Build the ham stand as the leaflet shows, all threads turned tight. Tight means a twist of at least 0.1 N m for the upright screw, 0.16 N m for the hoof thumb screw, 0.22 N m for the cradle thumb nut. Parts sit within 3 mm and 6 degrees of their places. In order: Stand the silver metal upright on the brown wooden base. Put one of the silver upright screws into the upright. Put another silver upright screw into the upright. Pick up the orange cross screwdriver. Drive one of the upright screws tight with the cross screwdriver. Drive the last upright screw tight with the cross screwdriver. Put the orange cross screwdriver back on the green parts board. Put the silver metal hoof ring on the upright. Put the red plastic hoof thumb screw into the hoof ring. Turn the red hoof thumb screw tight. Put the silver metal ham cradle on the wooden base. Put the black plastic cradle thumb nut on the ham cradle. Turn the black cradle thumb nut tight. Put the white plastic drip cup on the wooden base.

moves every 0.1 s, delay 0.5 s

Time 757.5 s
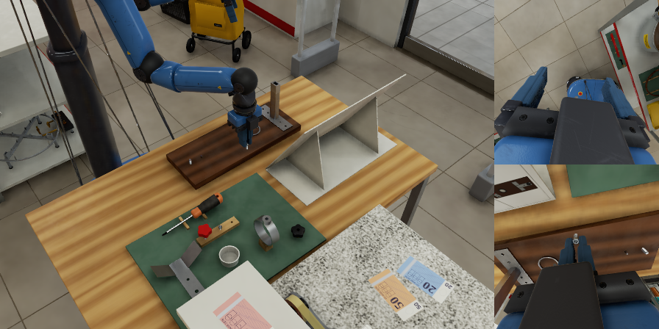C546 R500746517500600499420500440010e426697546 L490725675525597503501503400094e402700664

R506505562
R510505555
R518506540
R524506524
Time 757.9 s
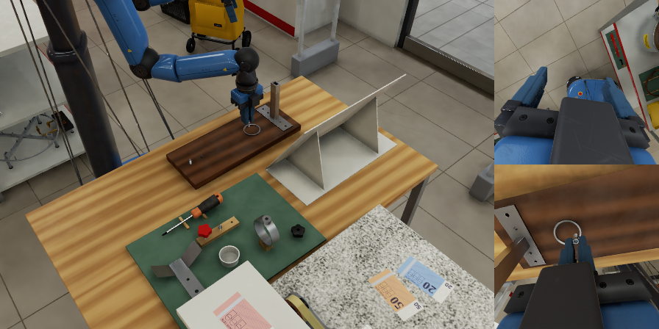C546 R502748545500600499421500439010e423699553 L490725675525597503501503400094e402700664

R523506509
R516506499
R508504497
hold
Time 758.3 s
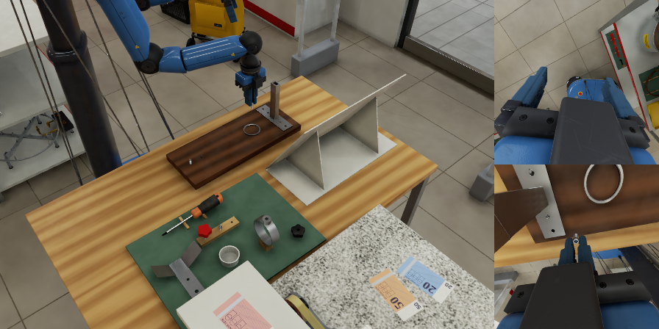C546 R507750569500600499421499439010e428697558 L490725675525597503501503400094e402700664

hold
hold
hold
R500502501
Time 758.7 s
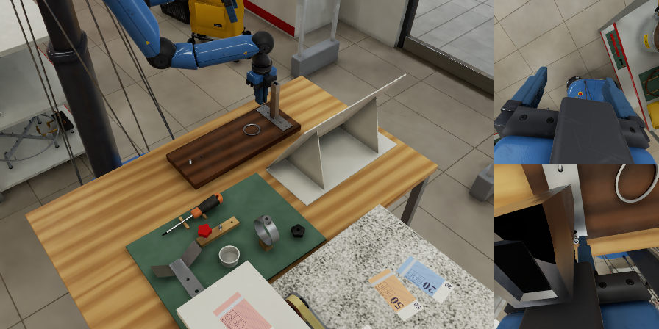C546 R514753570500600500421500439010e435695559 L490725675525597503501503400094e402700664

R500505501
R500506500
R500505500
R500505500
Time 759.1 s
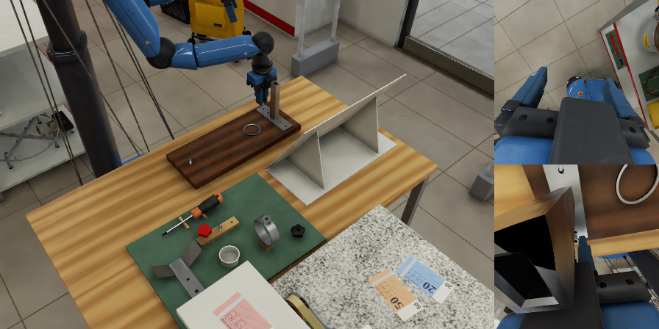C546 R514753570500600500421500439010e435695559 L490725675525597503501503400094e402700664

R500505500
R500505500
R500505500
R500504500
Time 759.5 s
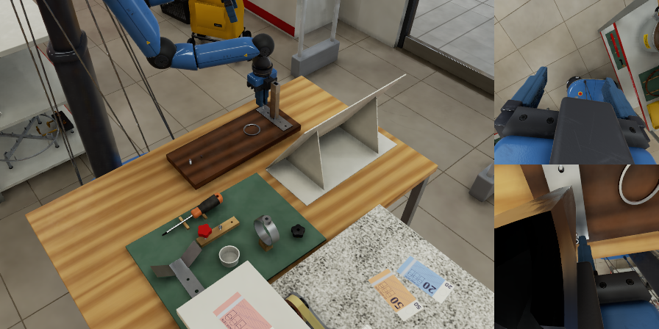C546 R514755570500600500421500439010e435695560 L490725675525597503501503400094e402700664

R500503500
R499502500
hold
hold
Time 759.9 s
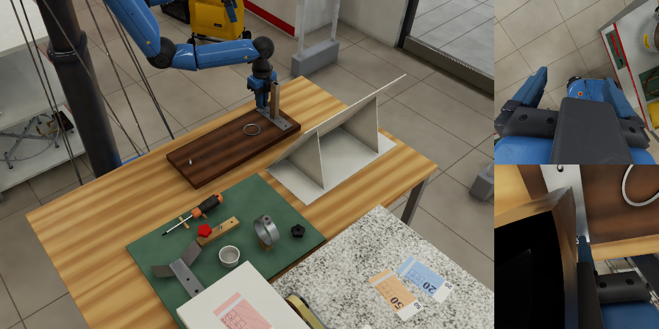C546 R514758570500600500421500439010e435695560 L490725675525597503501503400094e402700664

hold
hold
hold
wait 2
R500500501500500500514
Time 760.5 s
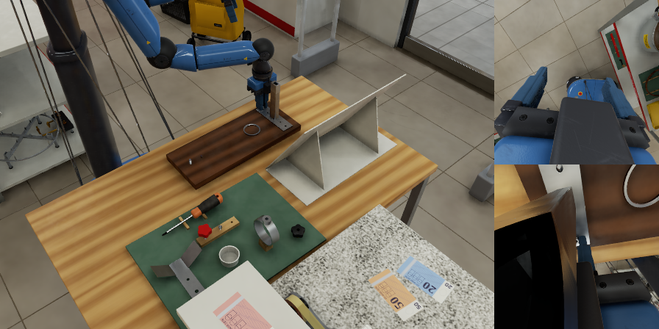C546 R514759570500600500421500439010e435695560 L490725675525597503501503400094e402700664

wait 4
R500499500
R499495499
R498489499
R490485496500500500503
R476484490
R468485478
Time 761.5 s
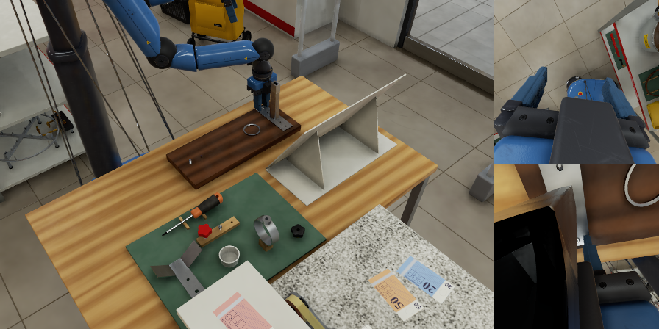C546 R514759571500600500421500439024e435695560 L490725675525597503501503400094e402700664

R468486463
R473489451
R482492444
R488494440
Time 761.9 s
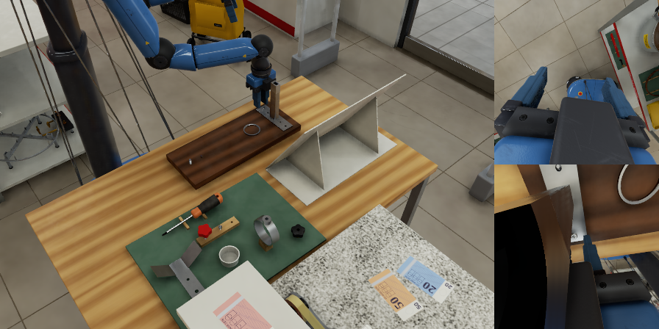C546 R511754569500600500421500439024e429697558 L490725675525597503501503400094e402700664

R491495439
R493496439499501501500
R493495439499502501500
R492495438499505500500
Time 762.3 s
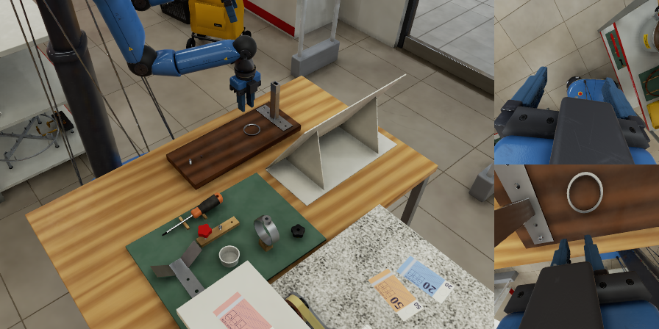C546 R498748552501600500421501439027e418700554 L490725675526597503501503400094e402700664

R492495439499509500500
R493495439499512500500
R492496438499513501500
R492497438499514501500
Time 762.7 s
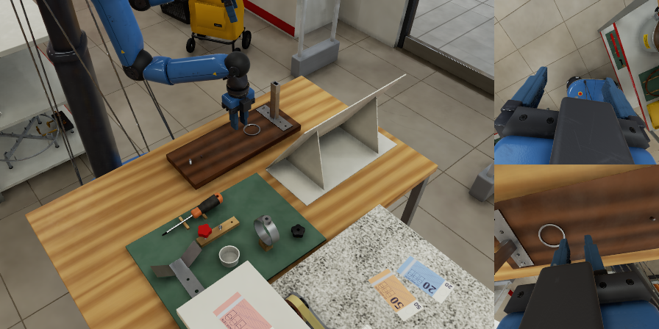C546 R494746525500600501420500440027e419699549 L490725675525597503501503400094e402700664

R492499438499515500500
R492503439499514500500
R492507439500514500500
R492510442499513500500
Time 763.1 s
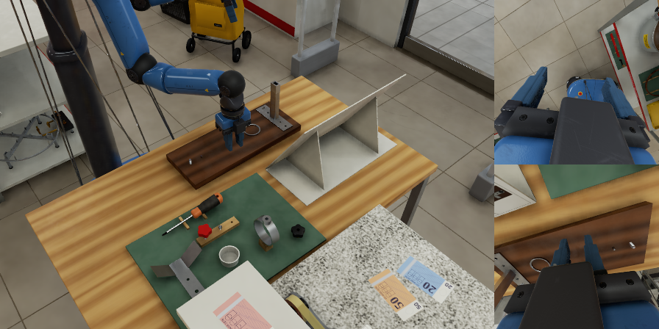C546 R490744499500600501412500452027e424697540 L490725675526597503501503400094e402700664

R493513448499511500500
R493513455499509500500
R494512462499506500500
R496511472
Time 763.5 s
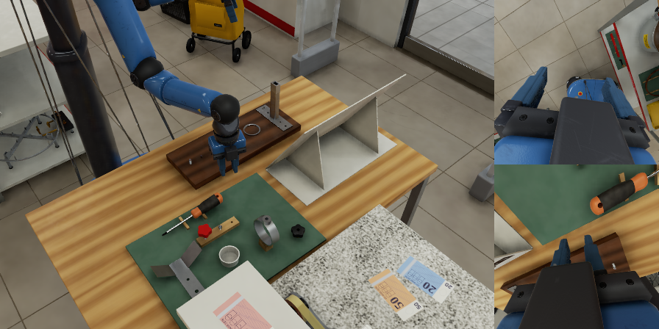C546 R486745472500600501404500472027e431691525 L490725675525597503501503400094e402700664

R497510481
R498508489
hold
hold
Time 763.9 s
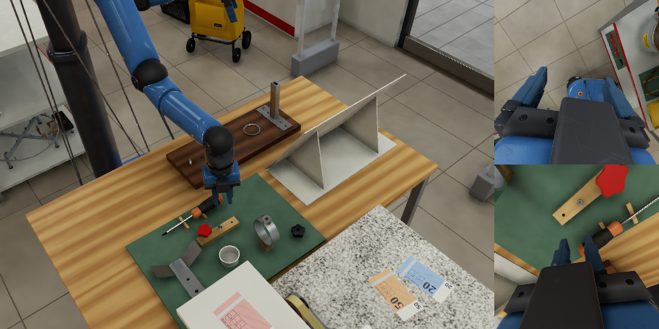C546 R482750450499600501401499488027e435683511 L490725675525597503501503400094e402700664

R500500500
hold
hold
R500508499500501499500
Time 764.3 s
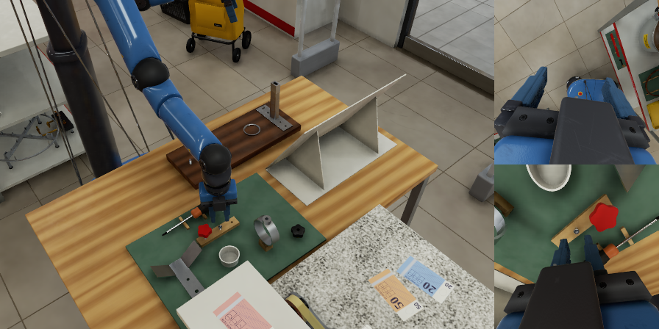C546 R481755443499600501401499488027e436679507 L490725675525597503501503400094e402700664

R499515498
R499514499
R500510500
R499506501
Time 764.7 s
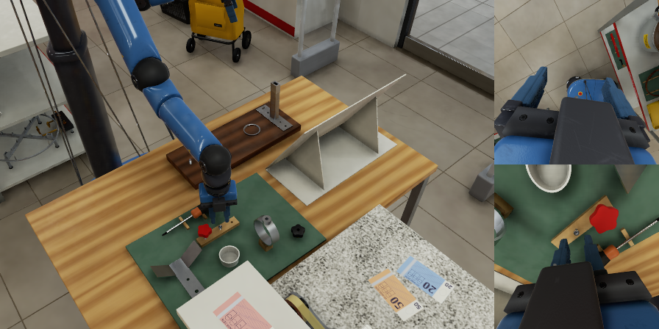C546 R481755443499600500401499488027e436679507 L490725675525597503501503400094e402700664

hold
R500500500
R500500500500501500495
hold
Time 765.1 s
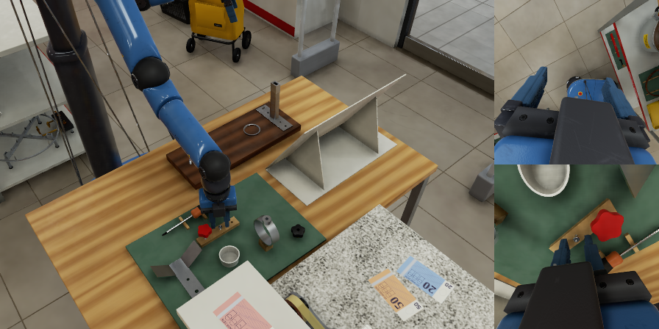C546 R481761442500600500401500489027e437677505 L490725675525597503501503400094e402700664

hold
R500499500500499500495
hold
R500500500500500500495
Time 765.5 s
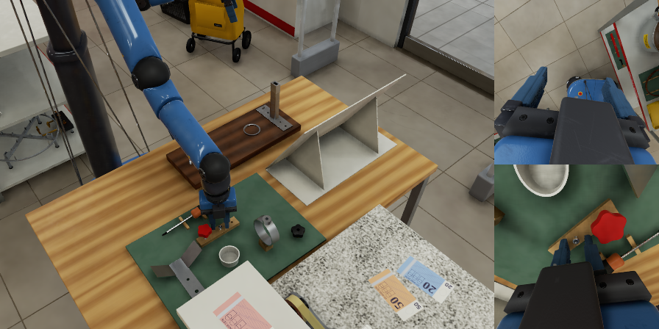C546 R481761443500600500401500490027e437677505 L490725675525597503501503400094e402700664

hold
R500499500500500500496
hold
R500500500500500500497
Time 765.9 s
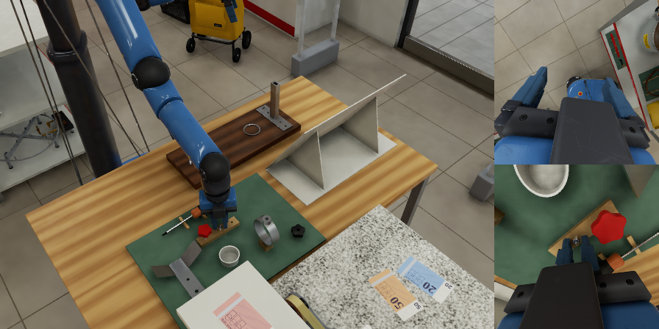C546 R481761442500600500401500489018e437677505 L490725675525597503501503400094e402700664

hold
hold
hold
hold
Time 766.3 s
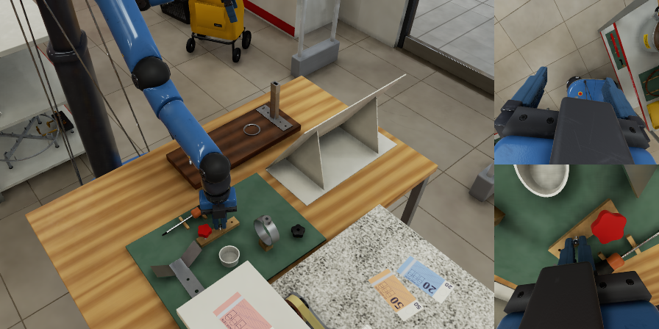C546 R481761442500600500401500490010e437677505 L490725675525597503501503400094e402700664

R500491500
R500481501
R503473509500495500500
R507469520500488500500
R510471535500476500500
R512477548500464500500
R512486556501457501500
R512495559501454501500
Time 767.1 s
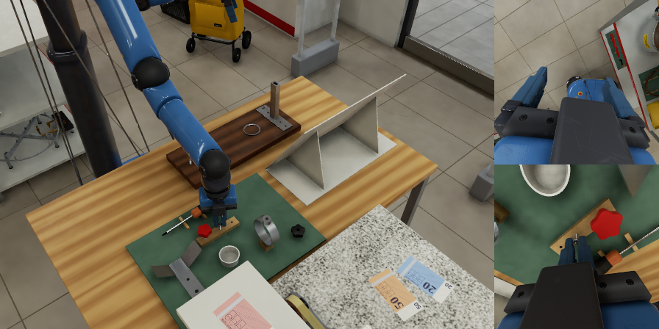C546 R481755443500600500401500489010e436680508 L490725675525597503501503400094e402700664

R512501558501453500500
R513503558501454500500
R516502558501454501500
R520501556500454500500
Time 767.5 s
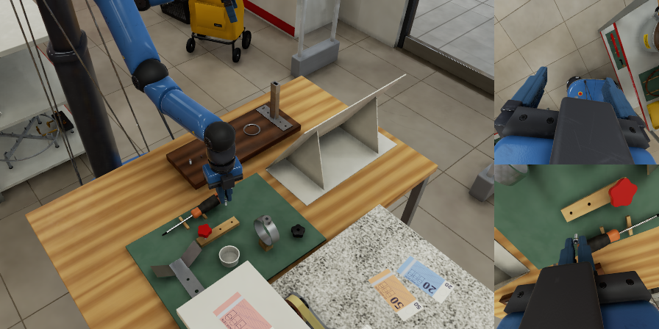C546 R486744460501600499414500448010e433689522 L490725675525597503501503400094e402700664

R525501554501454500500
R529500552501454500500
R533499549501455500500
R536499547500455500500
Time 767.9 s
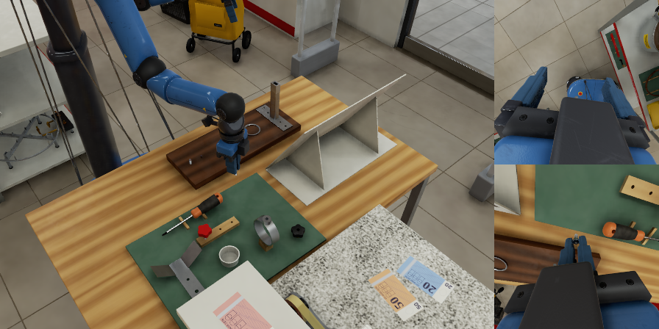C546 R492744485500600500469500405010e430694535 L490725675525597503501503400094e402700664

R538499545500454500500
R539499543501455500500
R538502541501459500500
R534506538501464499500
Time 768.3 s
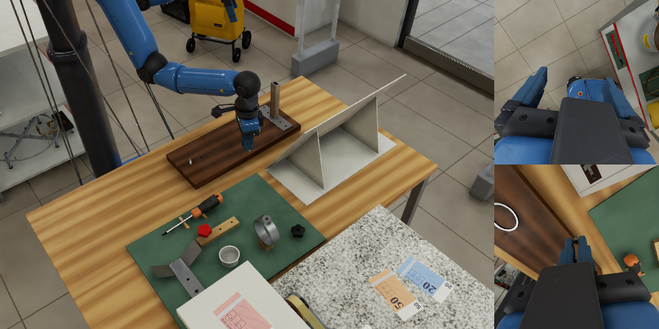C546 R504744509499600500539500408010e434694542 L490725675525597503501503400094e402700664

R526511532501475499500
R518515525500486499500
R511517516500494499500
R505516509
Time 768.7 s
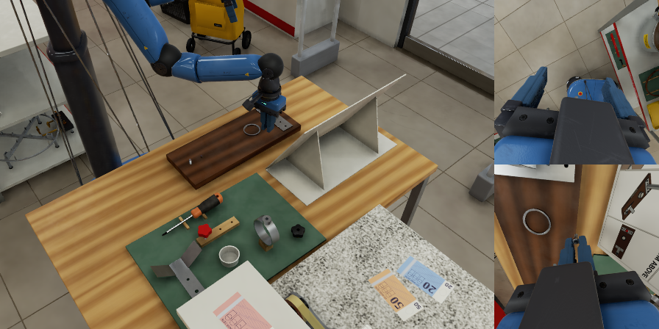C546 R522744529499600500589501455010e446689546 L490725675525597503501503400094e402700664

R502510504
R501502501500500500500
hold
hold
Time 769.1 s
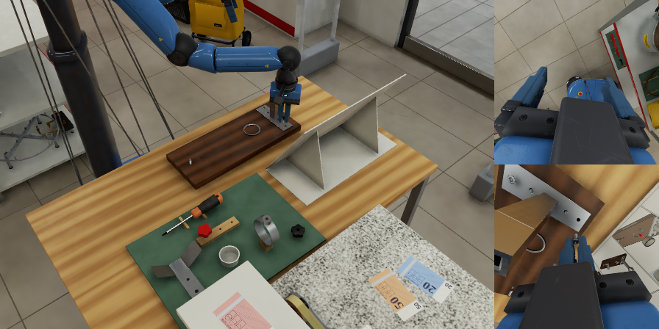C546 R533749542499600500599501487010e454685550 L490725675525597503501503400094e402700664

R499500499
R499502498501500499500
R500504498
R500504499
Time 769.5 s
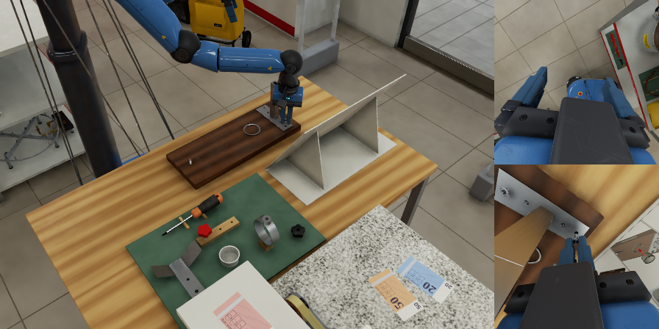C546 R534753543499600500599501487010e455684550 L490725675525597503501503400094e402700664

R500504500
R499505500
R500504500
R500504500
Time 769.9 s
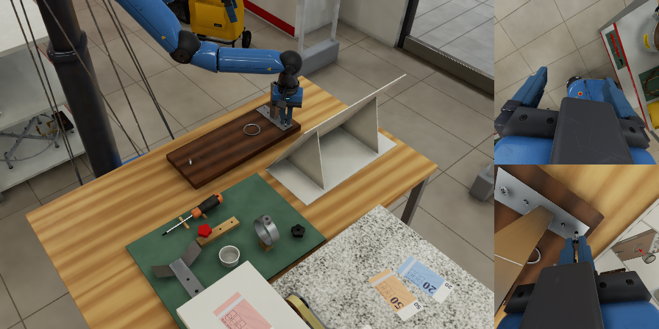C546 R534754543500600501599500487010e455684550 L490725675525597503501503400094e402700664

R500504500
R499505500
R500504500
R500504500
